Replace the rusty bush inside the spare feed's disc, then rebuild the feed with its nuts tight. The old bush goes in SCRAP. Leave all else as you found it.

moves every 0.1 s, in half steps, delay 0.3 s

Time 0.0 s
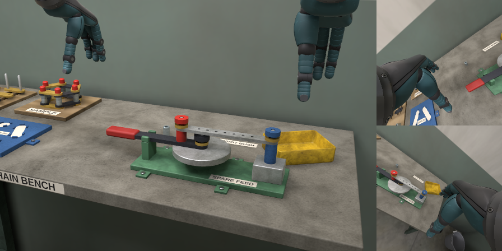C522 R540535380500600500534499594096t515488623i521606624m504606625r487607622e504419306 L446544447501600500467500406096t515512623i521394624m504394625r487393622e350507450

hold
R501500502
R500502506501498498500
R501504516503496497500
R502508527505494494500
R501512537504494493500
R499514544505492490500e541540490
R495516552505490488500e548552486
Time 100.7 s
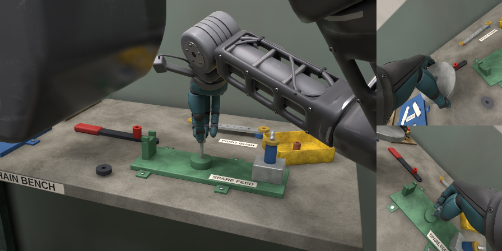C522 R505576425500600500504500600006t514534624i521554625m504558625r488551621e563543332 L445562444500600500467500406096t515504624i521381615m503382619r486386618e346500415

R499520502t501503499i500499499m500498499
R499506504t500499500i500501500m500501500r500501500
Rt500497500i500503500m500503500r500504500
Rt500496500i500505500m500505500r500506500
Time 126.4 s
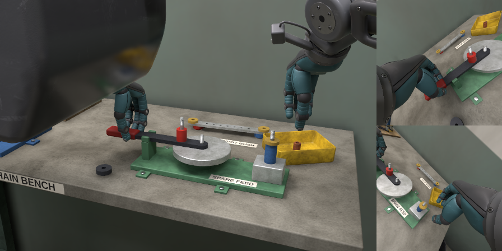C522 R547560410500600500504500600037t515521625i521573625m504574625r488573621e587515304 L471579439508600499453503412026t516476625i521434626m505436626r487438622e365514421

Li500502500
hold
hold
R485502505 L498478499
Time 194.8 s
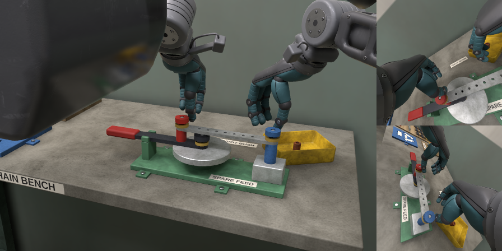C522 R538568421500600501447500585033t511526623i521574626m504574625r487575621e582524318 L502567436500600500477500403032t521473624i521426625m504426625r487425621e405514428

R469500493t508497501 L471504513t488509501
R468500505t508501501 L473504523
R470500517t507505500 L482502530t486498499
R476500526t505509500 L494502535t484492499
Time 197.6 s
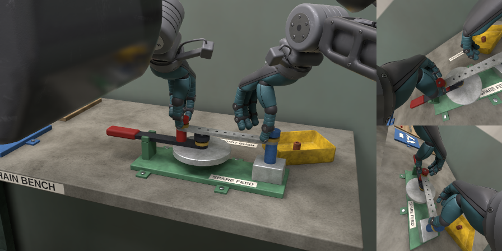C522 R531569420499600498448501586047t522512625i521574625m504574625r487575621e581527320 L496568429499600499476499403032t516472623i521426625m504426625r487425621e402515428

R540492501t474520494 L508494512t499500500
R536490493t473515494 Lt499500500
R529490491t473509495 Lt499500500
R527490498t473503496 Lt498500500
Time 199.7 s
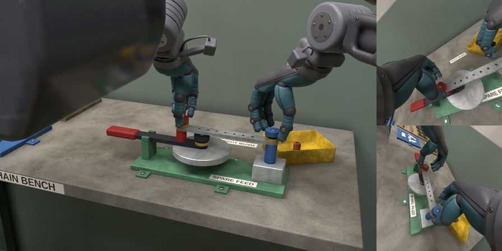C522 R538568415500600500447500585041t514518624i521574625m504574625r487575621e584522312 L498567431500600500476500403042t514482624i521426625m504426625r487425621e402515428

R501500498i500488500m500488500r500488500 Lt500502500i500511500m500512500r500512500
Rt500510499i500498499m500500499r500495500 Lt500494500i499501500m500500499r500504500
Rt501522496i499494497m500500498 Lt500499500i500498500m500499500r500501500
Rt503532491i499488495m501497497 Lt500488500i500503500m500503500r500502500
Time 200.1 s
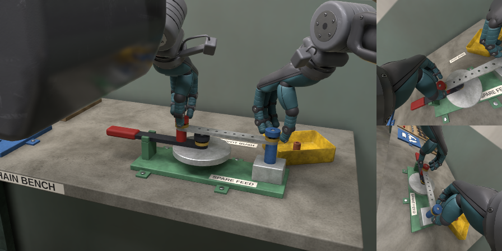C522 R539568414500600500447500585033t515519624i521567626m504567626r487568622e585520311 L498567430500600500477500403034t515481624i521432625m504432625r487432622e402515428

Rt503528491i499486495 Lt500489500i500504500m500504500
Rt503528489i499483493m500495498 Lt500493500i500504500m500504500
Ri499482493 L499498502t501489497i500505498m500502499r500502500
Rt504531488i500479493m500491498r500496500 Lt502476491i499511495m500506497r500502500
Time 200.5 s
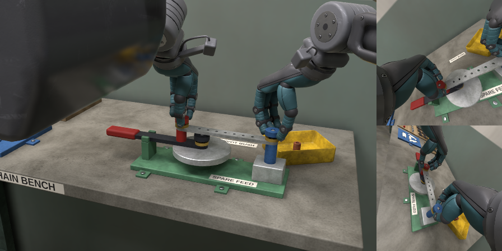C522 R539568414500600500447500585020t515529623i521564625m504563624r487563622e585520311 L498567430500600500476500403023t515475624i521437625m504437625r487438622e402515428

Lt504467486i499516493m501510495
Rt505530488i499478492
Lt503467487i499517494m501512495r500503500
Lt503468487m500513495
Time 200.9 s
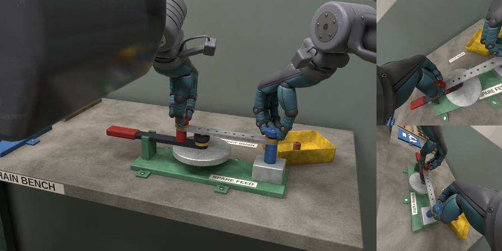C522 R539568414500600500447500585018t514529623i522564625m504562624r487561622e585520311 L498567429500600500476499403019t515472624i521440624m504438625r487441622e402515428

hold
hold
R499500502500522500500 L499498504500520500500
R499500502500542500500 L499500504500542500500e464478511
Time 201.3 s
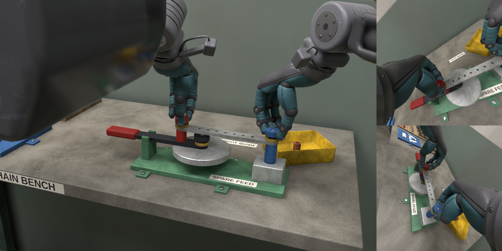C522 R539568414500600500447500585018t514529624i520564625m504561624r487559622e585520311 L498567429500600500476500403018t515472624i521440625m504438625r487443622e402515427

R499500502500554500500 L497500505500554500500
R499498502500556500500 L499498504500556500500t501469488i499515494m501510496
R499498502500556500500 L499498502500556500500t498470488
R499498504502554499500 L499498502499552498500t495471489i500515494m501507497
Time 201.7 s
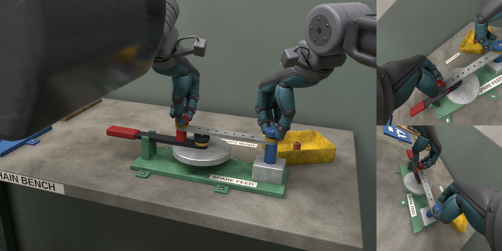C522 R539568414500600500463500593018t515529624i520564625m504561624r487559622e585521310 L498567429499600500459500409017t518472624i521440625m503440625r487444622e399513428

R499498504502536499500 L499498504499534498500t493473490
L499498504500516500500t491475490
Rt506532487i500480492 Lt490476491i500515494
Lt489477491m501506497
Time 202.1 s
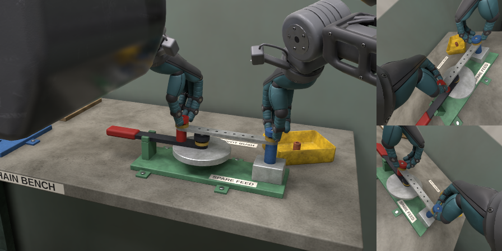C522 R539568414500600500499500600018t514529624i520563625m504561624r487559622e582525309 L498567429500600500430500429016t522470624i520439625m503441625r487444622e391509430

Li499514495
R499498504500512500500 Lt488477491
R499498504500532500500 Lt489476491m501507497
R499498504500548500500 Lt489474489i499516494m501508496
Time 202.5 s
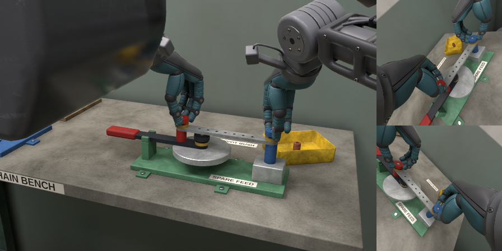C522 R539568414500600500501500600018t514529624i520563625m504561624r487559622e581527309 L498567429499600500428500431016t522471624i522439625m503441625r487444622e390509430

R499498504500554500500e471538523
R499498504500556500500t508532487m501493496
R499498504499556498500 L500498506t488472488i500518493m502509496
R499498504499546498500 Lt488470487
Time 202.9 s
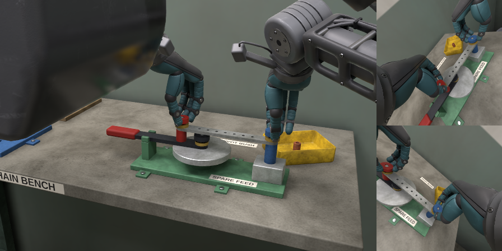C522 R539568414500600500519500598018t513529624i521563625m504561624r487559622e578531310 L498567429499600500428500431016t521471624i521439625m503440625r487444622e390509430

R499498504500526500500 Lm501510496
hold
Rt511531487 Lt489471487i499517493
Lt488472488i499516494
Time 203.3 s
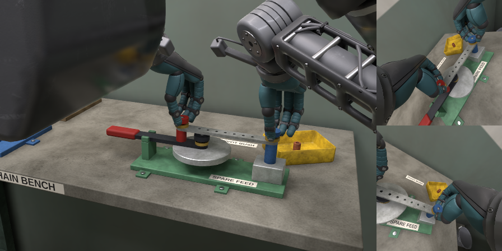C522 R538568413500600500554500584018t511529623i521563625m504562624r487559622e572538315 L498567429499600500428500431017t519471624i521440625m504439625r487444622e390509430

L499498502500500500500t488473488i499515494
Rt512532487
L499500504t489473489
Lm502511495
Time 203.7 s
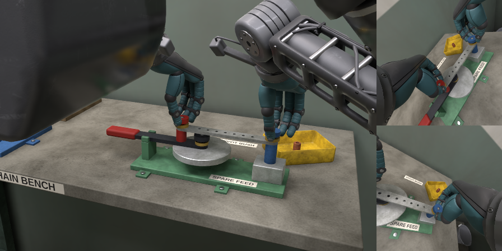C522 R539568413500600500555500583018t512529623i521563625m504562624r487559622e571539316 L498567429499600500428500431017t518471624i522440625m503439625r487444622e390509430

L499500502500500500500
hold
hold
Rt511532486
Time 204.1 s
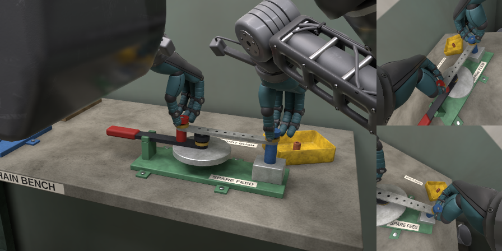C522 R539568413500600500555500583019t513529624i521563625m504562624r487559622e571539316 L498567429500600500428500430017t516471624i522440625m504439625r487444622e390509430

Rt511531488i499481493m500492497 Lt493475490i498513495
Rt505516495i500491497m500496498 L497498505t495488496i499506498m500506498
Rt498500500i500501500m500501500 L498498509500504500500t500501500i501500500m500499500
R501498504t495497500i500503500m500502500r500503500 Lt500502500i501498500m500498500r500497500
Rt496496500i500505500m500504500r500505500 Lt499504500i500496500m500495500r500495500
